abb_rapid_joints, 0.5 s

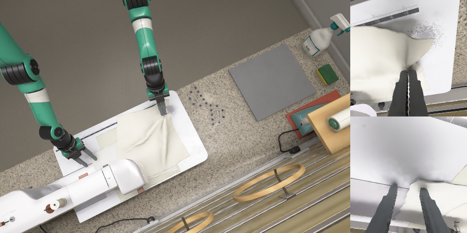R joints 15 12 41 27 -29 -47, 376 -245 851, 49 10 -87, -18 98 1, 36. L joints -13 -7 83 -2 -46 5, 330 129 913, 49 -9 -87, 17 99 0, 2. Torso joints 522. Base. Camera 571 74 1944, -19 9 -98, 43 90 0
T_ROB_R: MoveAbsJ [15.1,12.1,41.5,27.1,-29.0,-46.6], vmax, fine, tool0;
T_ROB_R: g_MoveTo 36.4;
T_ROB_L: MoveAbsJ [-13.2,-6.9,82.9,-2.1,-46.3,4.5], vmax, fine, tool0;
T_ROB_L: g_MoveTo 2.0;
Set_torso [521.7];
Set_base [0.0,0.0,0.0];

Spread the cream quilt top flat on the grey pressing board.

T_ROB_R: MoveAbsJ [14.8,12.2,40.9,26.8,-28.4,-46.2], vmax, fine, tool0;
T_ROB_R: g_MoveTo 36.2;
T_ROB_L: MoveAbsJ [-12.7,-7.2,83.0,-2.0,-46.1,4.0], vmax, fine, tool0;
T_ROB_L: g_MoveTo 4.3;
Set_base [0.0,0.3,0.0];
